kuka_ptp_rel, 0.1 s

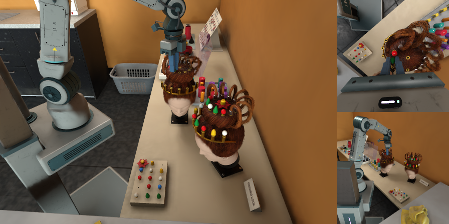R joints 55 11 23 106 -5 63 -130, 414 -255 289, 0 0 -100, 99 15 0, 13. Torso joints 518. Base. Camera -176 -779 674, 57 55 -61, 68 -74 -2

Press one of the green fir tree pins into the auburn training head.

PTP_REL {A1 -0.04, A2 0.07, A3 -0.03, A4 -0.13, A5 -0.01, A6 0.14, A7 0.00}
GRIP(28.1)
